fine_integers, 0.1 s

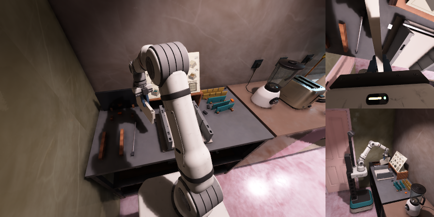R 554 122 225, -30 -9 -95, 35 -94 -2, 16. Base. Camera 3 134 739, 68 -15 -71, -21 -98 0
55427,12162,22456,30144,5524,-4936,1581,0,0,0

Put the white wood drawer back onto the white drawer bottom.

55747,7868,27179,28911,9274,-4861,0,10,0,1
